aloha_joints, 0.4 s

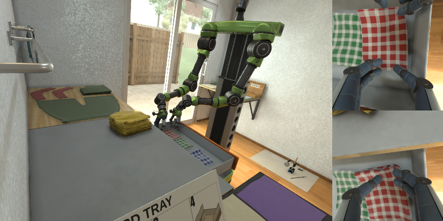R joints 0 13 68 52 -69 76, 602 -118 771, 26 15 -95, -8 -98 -17, 23, tips 0 -21 146, 12 19 146, -12 20 147. L joints -43 8 79 18 -56 114, 462 -107 771, 33 14 -94, -8 -98 -17, 23, tips 0 21 146, 12 -20 147, -12 -19 147. Torso joints 678. Base. Camera 1382 752 1382, -64 -67 -36, -75 65 12
[-0.745, 0.131, 1.371, 0.307, -0.977, 1.990, 0.18, 0.000, 0.021, 0.146, 0.012, -0.020, 0.147, -0.012, -0.019, 0.147, -0.004, 0.232, 1.180, 0.914, -1.210, 1.334, 0.18, 0.000, -0.021, 0.146, 0.012, 0.019, 0.146, -0.012, 0.020, 0.147, 0.678, 0.000, 0.000, 0.000]

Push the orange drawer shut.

[-0.754, 0.139, 1.423, 0.295, -1.040, 2.024, 0.18, 0.000, 0.022, 0.146, 0.012, -0.020, 0.147, -0.012, -0.019, 0.147, 0.013, 0.224, 1.253, 0.898, -1.275, 1.379, 0.18, 0.000, -0.021, 0.146, 0.012, 0.020, 0.147, -0.012, 0.020, 0.147, 0.678, 0.000, 0.000, 0.000]
